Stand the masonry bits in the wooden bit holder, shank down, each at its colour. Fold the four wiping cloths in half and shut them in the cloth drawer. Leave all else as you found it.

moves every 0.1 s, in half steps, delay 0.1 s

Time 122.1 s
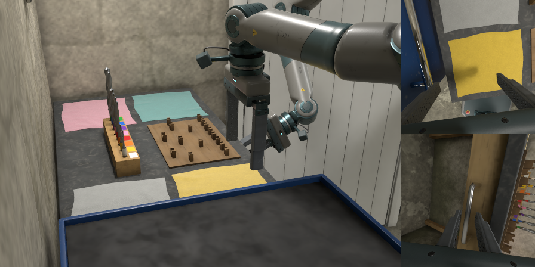C524 R528661566415546475456411486032e580565636 L526606464500600500472500596128e583537400

hold
hold
hold
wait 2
R502498500498500500468
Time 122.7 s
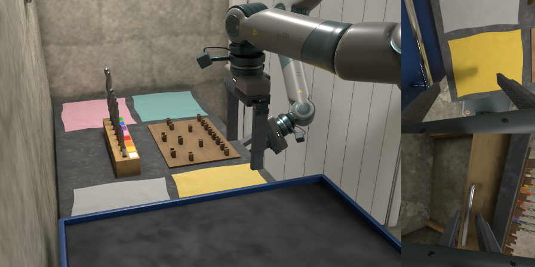C524 R527662565415547475455412486032e579565635 L526606464500600500472500596128e583537400

hold
hold
hold
hold
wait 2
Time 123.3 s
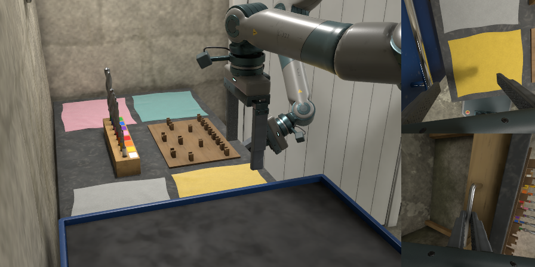C524 R527662565416547475455412486012e579565635 L526606464500600500472500596128e583537400

hold
R500494500
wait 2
R505494503
R511494504
R525494507
R538494512
R554494516
R563494520e523504517
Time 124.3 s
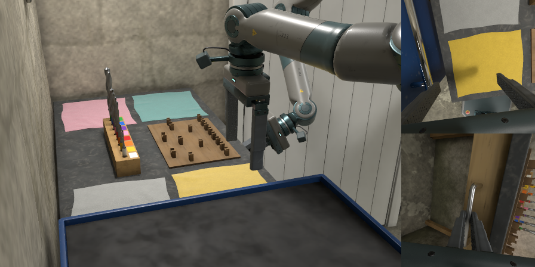C524 R529662566416547475455412486012e581565636 L525606464500600500472500596128e583537400

R571494521
R573494522
R575494522
R575494522
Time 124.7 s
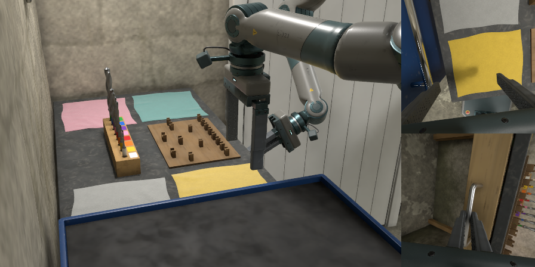C524 R539662569415547475455412486012e585566639 L526606464500600500472500596128e583536400

R575494522e531506519
R577494523e529506518
R577494523e529506516
R577494523
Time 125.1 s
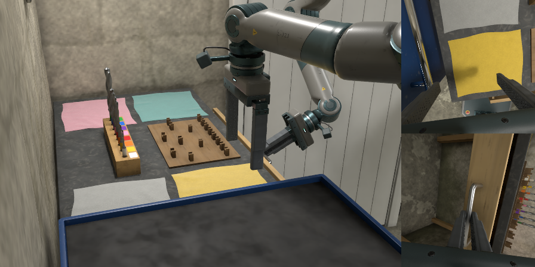C524 R550662572415547475455412486012e590567642 L526606464500600500472500596128e583536400

R575494522e546508524
R575494522e557510529
R573494522e557508529
R569494521e548506523
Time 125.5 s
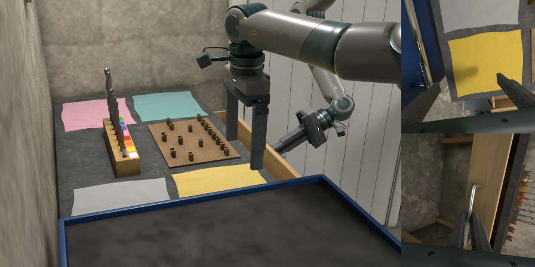C524 R563662576415547475455412486012e599569647 L526606464500600500472500596128e583536400

R562494517e535504516
R550494515
R539494510
R527494508
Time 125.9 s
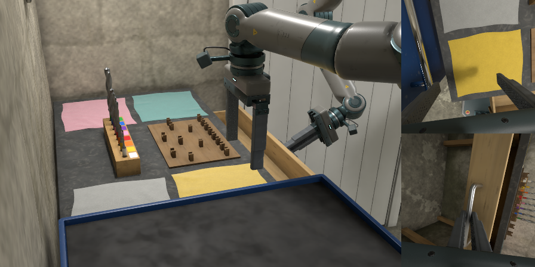C524 R571662579415547475455412486012e604570649 L526606464500600500472500596128e583536400

hold
R512494503
hold
hold
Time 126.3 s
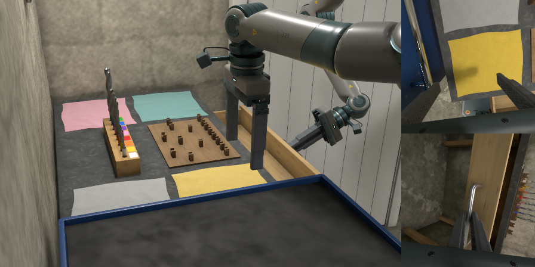C524 R574662580415547475455412486012e605570649 L526606464500600500472500596128e583536400

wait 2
R510494502
R514494503
R518494504
R519494506
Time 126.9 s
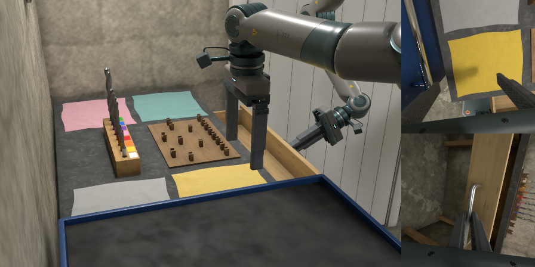C524 R575662580415547475455412486012e606570649 L526606464500600500472500596128e583536400

R519494506
R519494506
R520494504
R520494504
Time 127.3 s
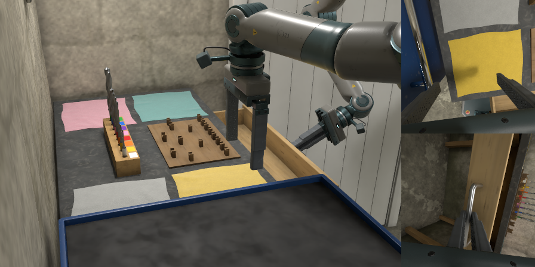C524 R577662580415547475455412486012e607570650 L526606464500600500472500596128e583536400

R520494504
R520494504
R520494504
R520496504
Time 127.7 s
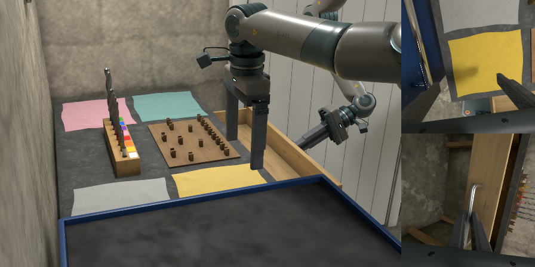C524 R580662581415547475455412486012e608570650 L526606464500600500472500596128e583536400

R518496504
R518496504
R520496504
R520496504e502500500
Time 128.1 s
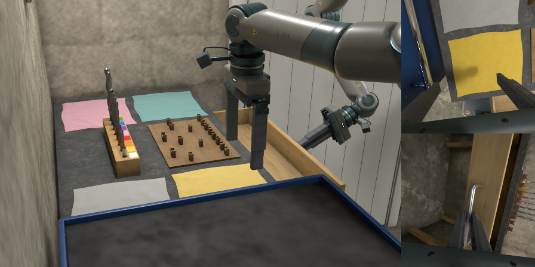C524 R582662582415547475455412486012e610570650 L526606464500600500472500596128e583536400

R521496507
R520496504
R518496504
R518496504
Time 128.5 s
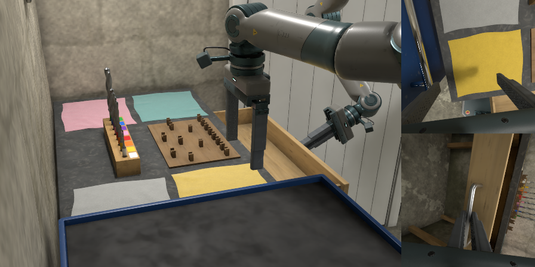C524 R584662583415547475455412486012e611571650 L526606464500600500472500596128e583536400

R520496504
R520496504
R520496504
R518496504
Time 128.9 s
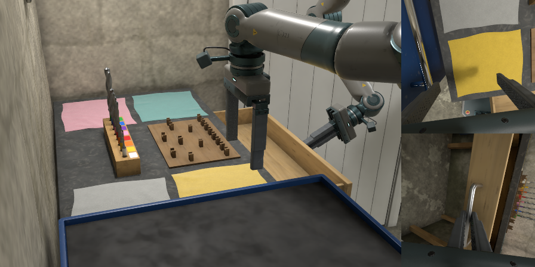C524 R587662583415547475455412486012e612571651 L526606464500600500472500596128e583536400

R520496504
R520496504
R520496504
R520496504
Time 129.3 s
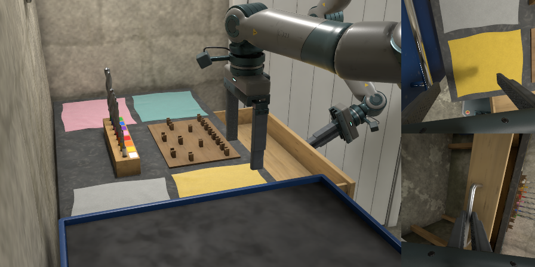C524 R589662584415547475455412486012e613571651 L526606464500600500472500596128e583536400

R520496504
R520496504
R518496504
R518496504
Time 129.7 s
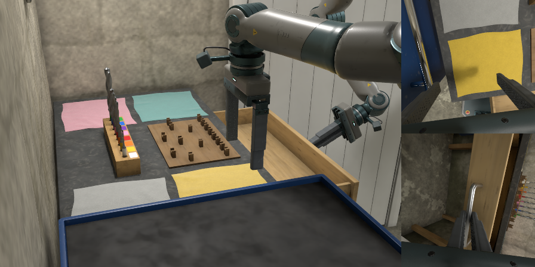C524 R592662585415547475455412486012e615571651 L526606464500600500472500596128e583536400

R518496504
R520496504
R520496504e519498508
R520496504e522498511
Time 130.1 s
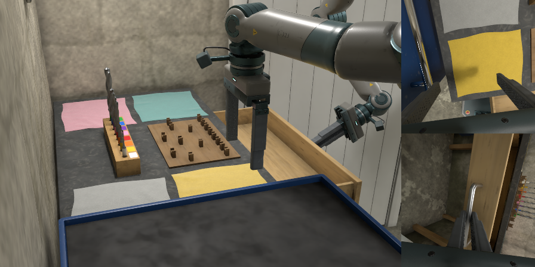C524 R594662585415547475455412486012e616571652 L526606464500600500472500596128e583536400

R520496504e524498511
R520496504
R520496504
R520496504
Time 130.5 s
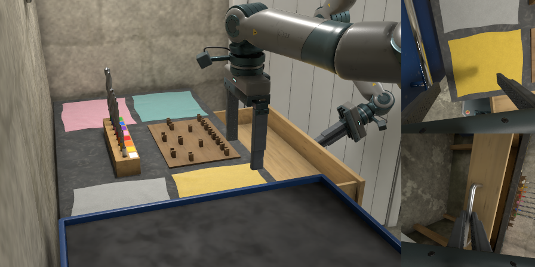C524 R596662586415547475455412486012e620571653 L526606464500600500472500596128e583537400

R518496504
R518496504
R516496503
hold
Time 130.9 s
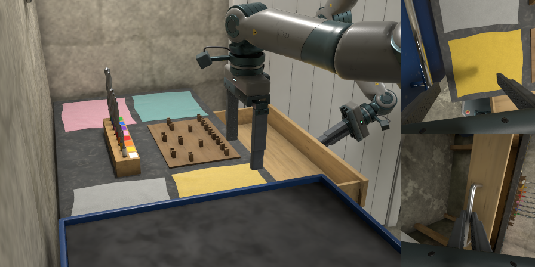C524 R599662587415547475455412486012e621571653 L526606464500600500472500596128e582537400

hold
R502498500500500500500
hold
hold
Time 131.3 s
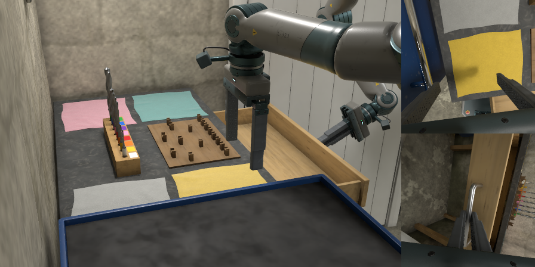C524 R599662587415547475455412486012e622571653 L526606464500600500472500596128e582537400

hold
hold
L502498500
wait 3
R502498500500500500520
hold
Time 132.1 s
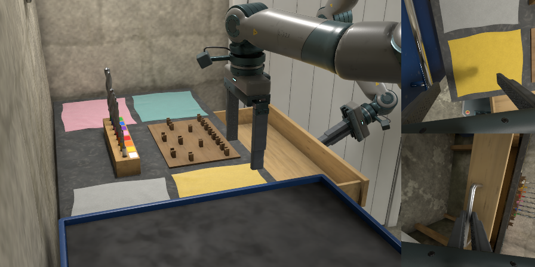C524 R599662587415547475455412486012e622571653 L526606464500600500472500596128e582537401

hold
R500500500
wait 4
R502500500
R502502500
hold
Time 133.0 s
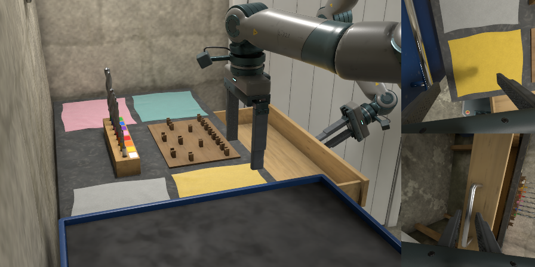C524 R599662587415547475455412486032e621571653 L526606464500600500472500596128e582537401

hold
hold
R518488502 L502500500500504500500
R536476504498500500503 L502502498500510500495
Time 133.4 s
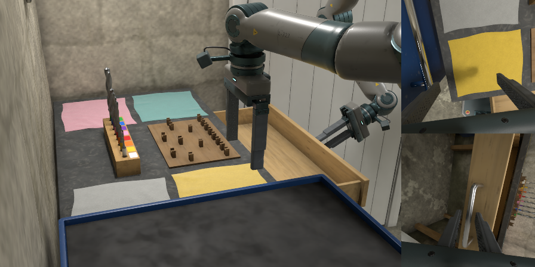C524 R599663587415547475455412486032e622572653 L526606464500600500472500596128e582537400

R553452501 L502506498500518500500
R557432492 L503508497500524500494
R549412474e514488519 L503512497500528500500
R536402457500502502505e506492511 L503514495500532500496
